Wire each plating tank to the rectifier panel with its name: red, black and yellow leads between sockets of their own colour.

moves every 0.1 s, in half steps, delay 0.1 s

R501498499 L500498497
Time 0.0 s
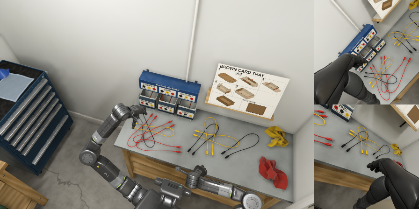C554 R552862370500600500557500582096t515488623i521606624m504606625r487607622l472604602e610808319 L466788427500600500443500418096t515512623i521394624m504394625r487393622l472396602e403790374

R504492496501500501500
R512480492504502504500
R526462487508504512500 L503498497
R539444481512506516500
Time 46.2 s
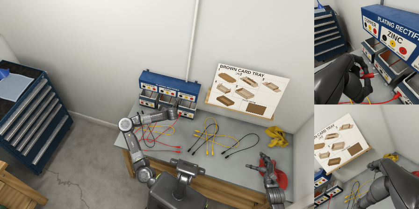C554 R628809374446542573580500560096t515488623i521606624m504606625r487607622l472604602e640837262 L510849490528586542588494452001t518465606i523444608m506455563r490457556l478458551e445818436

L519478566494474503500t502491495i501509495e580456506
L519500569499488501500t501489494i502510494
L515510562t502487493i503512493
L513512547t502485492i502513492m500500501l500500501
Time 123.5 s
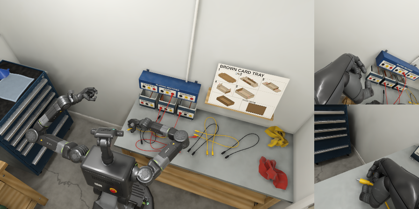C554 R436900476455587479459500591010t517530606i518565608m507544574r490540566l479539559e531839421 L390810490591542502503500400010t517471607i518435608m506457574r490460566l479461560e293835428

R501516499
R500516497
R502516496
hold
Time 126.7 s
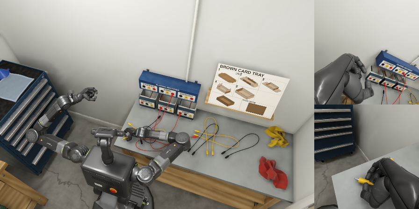C554 R430902457455586477459502591002t518534606i519557608m506545565r490542558l478541552e534841419 L390810490591542502503500400010t517471607i518435608m506457574r490460566l479461560e294836428

hold
Rt500502499i500498499
Rt500499500i500499500
Ri500501500
Rt500498500i500502500
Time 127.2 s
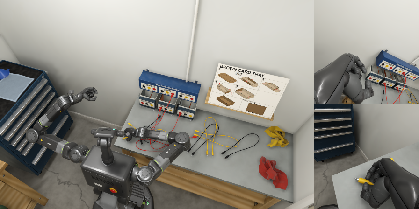C554 R429902457455586477459502591002t518534606i519557609m506545565r490542558l478541552e534841419 L390810490591542502503500400010t517471607i518435608m506457574r490460566l479461560e294836428

Rt500497500i500503500
Rt500497500i500504500
Rt500497500i499506499m500499505r500500502l500499503
Rm500499507
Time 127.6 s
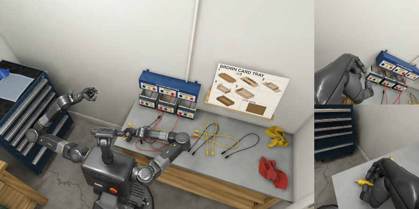C554 R429902457455586477459502591007t518531606i519560609m506545565r490542558l478541552e534841419 L390810490591542502503500400010t517471607i518435608m506457574r490460566l479461560e294836428

Rm500499507r500497504l500500503
Rm500500505r500498504l500500503
R501494499l500500502
R501488499r500500502
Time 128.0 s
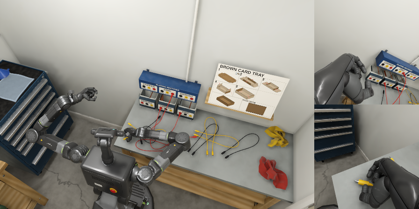C554 R429902457455586477459502591010t518529606i518565608m506543572r490540562l478541556e534841419 L390810490591542502503500400010t517471607i518435608m506457574r490460566l479461560e294836428

R502478496m500500501r500500502l500500501
R503472495501500501500r500500502
R508466488r500500502
R512462481504500502500l501500501
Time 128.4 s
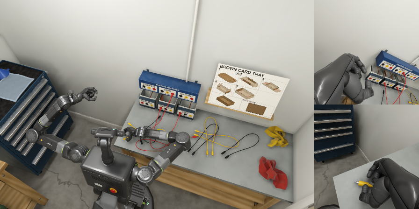C554 R430899457455586477459502591010t518529606i518565608m507543574r490540565l478541558e534839419 L390810490591542502503500400010t517471607i518435608m506457574r490460566l479461560e294836428

R514464474
R513470475l501499501
R509482484501500501500
Re503490495
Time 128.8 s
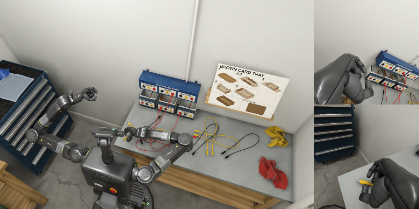C554 R432892453454587479459500591010t518529606i518565608m507543574r490540566l479540558e537836415 L390810490591542502503500400010t517471607i518435608m506457574r490460566l479461560e294836428

Rl500499501
R501498499
hold
B499500500
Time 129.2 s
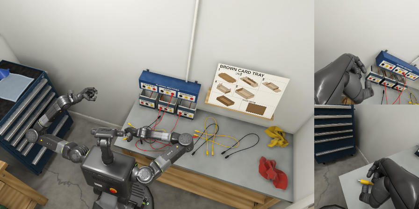C554 R432891452454586479459500591010t518529606i518565608m507543574r490540566l478539559e538835414 L390810490591542502503500400010t517471607i518435608m506457574r490460566l479461560e293836428

B491498499
B478496498
R500494492501500499500 B469495498
B471496498
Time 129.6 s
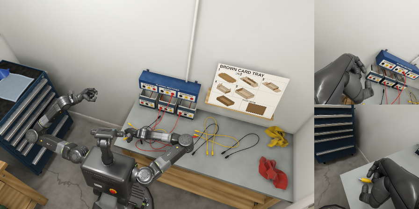C554 R432892449454586479459500591010t518529606i518565608m507543574r490540566l478539560e538835410 L390810488591542502502499400010t517471607i518435608m506457574r490460566l479461560e293836424

B484498499
hold
hold
hold
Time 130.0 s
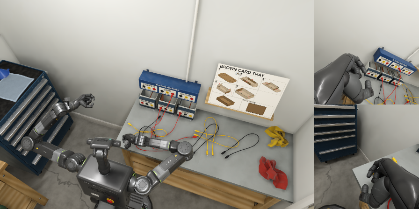C554 R430890439454587481459499591010t518529606i518565608m507543574r490540566l478539560e536835401 L388809476591542502502501400010t517471607i518435608m506457574r490460566l479461560e292835417

hold
hold
hold
hold
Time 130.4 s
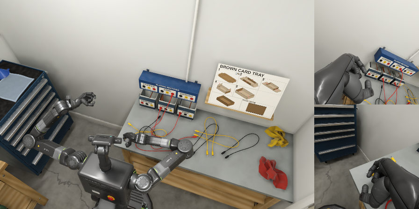C554 R431891441454587480459500591010t518529606i518565608m507543574r490540566l478539560e536835402 L389810479591542502502500400010t517471607i518435608m506457574r490460566l479461560e292836418

hold
hold
hold
R504490507500498500500
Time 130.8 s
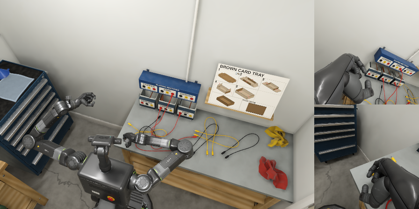C554 R431891441454587480459500591010t518529606i518565608m507543574r490540566l478539560e536835402 L389810479591542502502500400010t517471607i518435608m506457574r490460566l479461560e292836417

R506482522500494500500
R509482543500486500500
R511488554500482500500
R510502544500486500500
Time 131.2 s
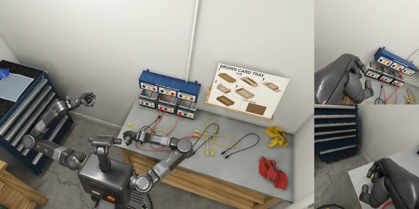C554 R432889445455587478455500590010t518529606i518565608m507543574r490540566l478539560e535831403 L389810478591542502502500400010t517471607i518435608m506457574r490460566l479461560e292835417

R507514523
R504516504
R501506499
hold
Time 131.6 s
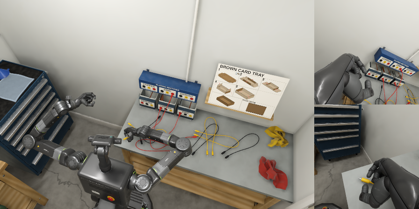C554 R433891451457587475450500587010t518529606i518565608m507543574r490540566l478539560e534832405 L389810479591542502502500400010t517471607i518435608m506457574r490460566l479461560e292836418

hold
hold
hold
R497506503
R494516508
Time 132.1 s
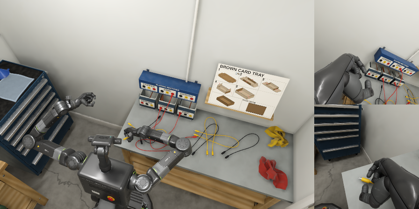C554 R433891451457587475450500587010t518529606i518565608m507543574r490540566l478539560e533832405 L389810478591542502502500400010t517471607i518435608m506457574r490460566l479461560e292835418

R488530516
R487538522
R488540519
R494534514
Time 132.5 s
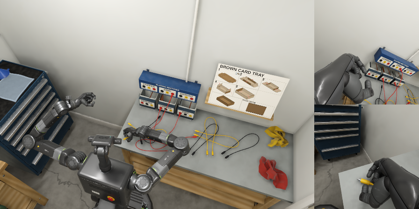C554 R430897455457587475450500587010t518529606i518565608m507543574r490540566l478539560e531836408 L389810478591542502502500400010t517471607i518435608m506457574r490460566l479461560e292835417

R497526505e490512509
R500520500e494506505
R502516496
R502514496
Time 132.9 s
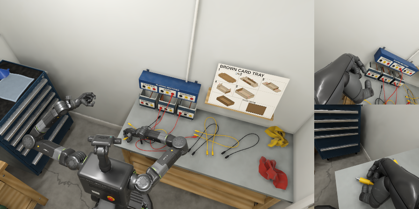C554 R430903456457587475450500587010t518529606i518565608m507543574r490540566l478539560e529839410 L389810478591542502502500400010t517471607i518435608m506457574r490460566l479461560e292835417

R501506499
R501506499500498500500t500501500
hold
Rt499501501i500500501
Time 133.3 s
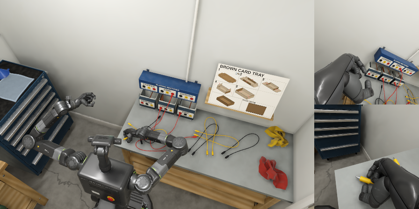C554 R430903456457587475449500586010t518529606i518565607m507543574r490540566l478539560e529839410 L389810478591542502502500400010t517471607i518435608m506457574r490460566l479461560e292835417

hold
hold
Rt498500501i499500501
hold
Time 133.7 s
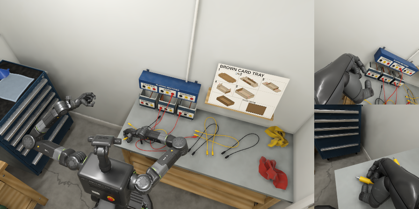C554 R430903456457587475449500586009t519530606i518564607m507543574r490540566l478539560e529840410 L389810478591542502502500400010t517471607i518435608m506457574r490460566l479461560e292835417

Ri499500501
Rt499504501i500497501
Rt499505500i500495500
hold
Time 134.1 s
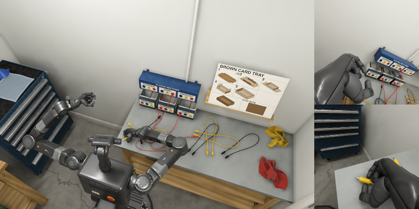C554 R430903456457587475449500586008t518530607i518563608m507543574r490540566l478539560e529840410 L389810478591542502502500400010t517471607i518435608m506457574r490460566l479461560e292835417

Ri501495500
Rt499502500i501495500
Rt499501500i500498500
Rt499502499i500497499l501500499
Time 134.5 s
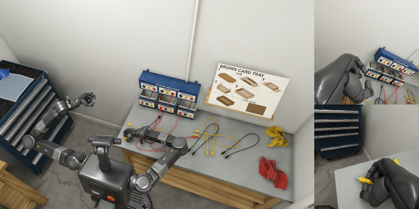C554 R430903456457587475449500586002t519534606i519558608m507543574r490540566l478539560e529840410 L389810478591542502502500400010t517471607i518435608m506457574r490460566l479461560e292835417

Rt500507497i501493497m500500497r500500497l501500498
Rt500511494i502489494l501500497
Rm500500497r500500497
R502502496t500511495i502490495m500500497r500500497l501500497
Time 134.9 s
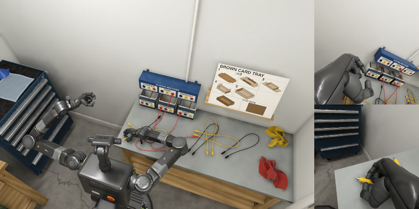C554 R430904456457587475449500586001t518535605i519557607m507543571r490540563l479539557e529840410 L389810478591542502502500400010t517471607i518435608m506457574r490460566l479461560e292835417

R502494496m500500497r500500497
R502484496m500500497l500500498
R503474497t501510495m500500497r500500497l500500498
R501462499500504500500t501507497i501493497m500500497l500501498
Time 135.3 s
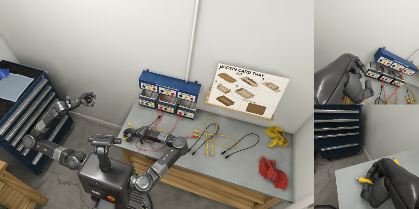C554 R430902456457587475449500586000t518535606i519557607m507543568r490539560l479539555e529839410 L389810479591542502502500400010t517471607i518435608m506457574r490460566l479461560e292835417

R501452499497508503500t501504498i501496498m500500497r500501497l500501498
R500436497495514507500m500500497l500501498
R502420496495522512500m500501498
R502410496494528514500m500501498r500501499l500501499e517452477
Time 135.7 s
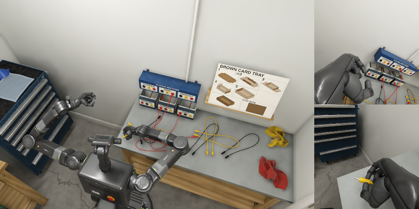C554 R430892456453585476455500589001t518534606i519557607m507544564r490540557l479540552e530835408 L389810478591542502502500400010t517471607i518435608m506457574r490460566l479461560e292835417

R503406497495532515500e515452475
R500404497493534517500e515458475
R502406496495534518500m500501500r499502499l500501499e517470474
R502408496496532517500e510468478
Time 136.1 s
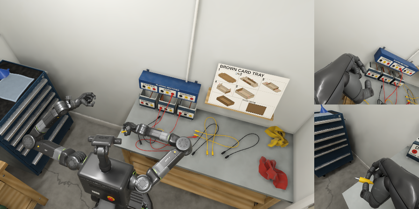C554 R429874456440578484475500597002t518534606i519557607m507544563r490541557l478541551e533826404 L389810478591542502502500400010t517471607i518435608m506457574r490460566l479461560e292836417

R502410496499530517500
R500420497498528515500
R500440497498522513500
R501458499500514508500
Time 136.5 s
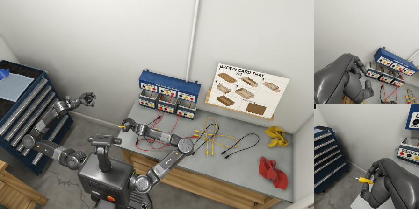C554 R429858456430571496495500600002t518534606i519557607m507545563r490543556l478542550e535821399 L389810478591542502502500400010t517471607i518435608m506457574r490460566l479461560e292835417

R501478499
hold
R500498497500500500500
hold
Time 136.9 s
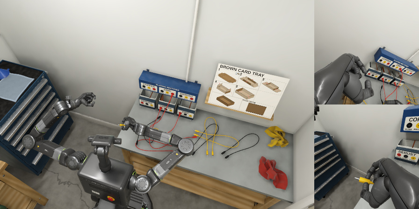C554 R429854456428570499499500600002t518534606i519557607m507545563r490543556l478542550e536820399 L389810478591542502502500400010t517471607i518435608m506457574r490460566l479461560e292835417

hold
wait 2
R503486500500504503500t500505497i500494497
R503468506501506507500t501507497i501493497
R504444513501512513500
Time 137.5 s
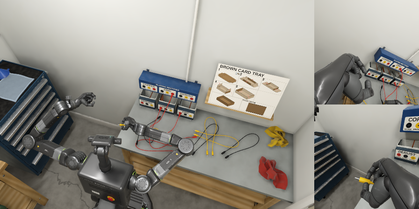C554 R429853457427569500501500600002t518534606i519557607m507545563r490543556l478542550e536819399 L389810478591542502502500400010t517471607i518435608m506457574r490460566l479461560e292835417

R505424520500516518500t501508497i501493497e496478490
R506400527502522523500e493470493
R505384533503524527500e493468493
R504374534504526529500e487468498
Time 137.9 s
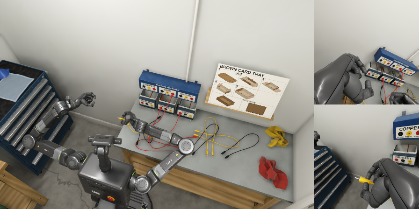C554 R429837462420559510512500599002t518535606i518557608m507545563r490543556l478542550e535816397 L389810478591542502502500400010t517471607i518435608m506457574r490460566l479461560e292836418

R504370534507528529500e484466501
R505370533508528530500t501509495i502491495e480464502
R505368530510528529500t501511494i502489494
R506370527510528529500t502513493i503488493
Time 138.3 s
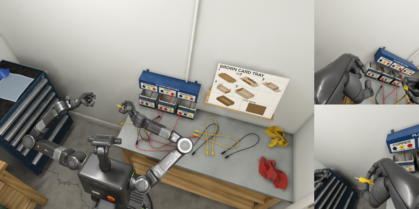C554 R430811470413542527530500595002t518535606i519557608m507545563r490543556l478542550e532809397 L389809478591542502502500400010t517471607i518435608m506457574r490460566l479461560e292835417

R504366526513528529500t502515492i503487492
R503368521515528529500t502516491i503486491
R502368520515528529500t502517490i503485490e459452505
R502366517517528528500
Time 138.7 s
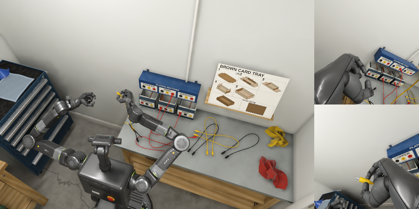C554 R430785476414522546547500588001t518535606i519556607m507545563r490543556l478542550e527802398 L389810478591542502502500400010t517471607i518435608m506457574r490460566l479461560e292836417

R502366514517528525500
R502366511517530525500
R504364510520530525500
R502364509523530525500
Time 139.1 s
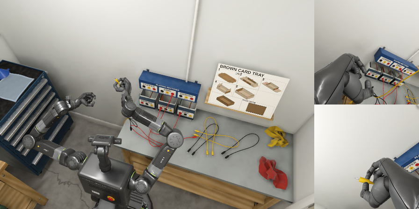C554 R431759480423502563563501577001t518535606i519557608m507545563r490543556l478542550e517792399 L389810478591542502502500400010t517471607i518435608m506457574r490460566l479461560e292836418

R501364507523528522500e425446497
R501366507523528522500e417448494
R503370506523528520500
R503386506522526518500
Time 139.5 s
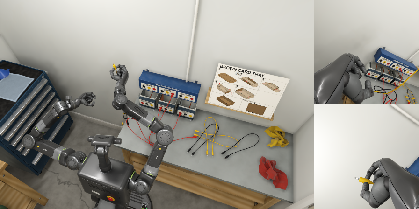C554 R431732482437481575577500564001t518535606i519557608m507545563r490543556l478542550e503782399 L389810478591542502502500400010t517471607i518435608m506457574r490460566l479461560e292835418

R501404504520522514500
R503430503515516511500
R504452502510510508500
R504474499505506503500
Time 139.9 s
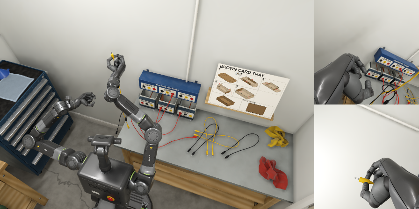C554 R431714484450467580584500554001t518535606i519557608m507545563r490543556l478542550e488776399 L389810478591542502502500400010t517471607i518435608m506457574r490460566l479461560e292836418

R504490499
hold
R503498497
hold
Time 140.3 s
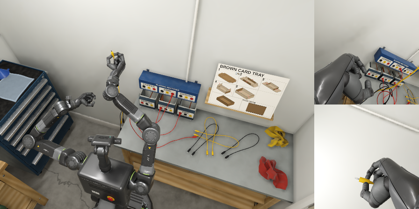C554 R432712484451466580585500552001t518535606i519557608m507545563r490543556l478542550e485776398 L389810478591542502502500400010t517471607i518435608m506457574r490460566l479461560e292836418

hold
hold
R502498496
hold
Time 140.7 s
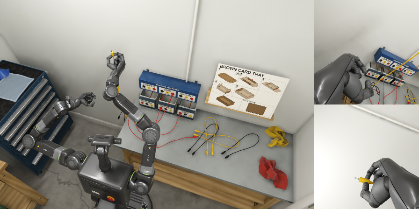C554 R432712484451466580585500552001t518535606i519557608m507545563r490543556l478542550e485776399 L389810478591542502502500400010t517471607i518435608m506457574r490460566l479461560e292836418

hold
hold
hold
hold
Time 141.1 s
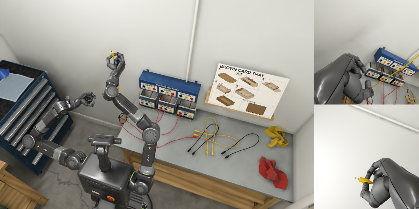C554 R431712484451466580585500552001t518535606i519557608m507545563r490543556l478542550e485776398 L389810478591542502502500400010t517471607i518435608m506457574r490460566l479461560e292836418

hold
hold
hold
hold
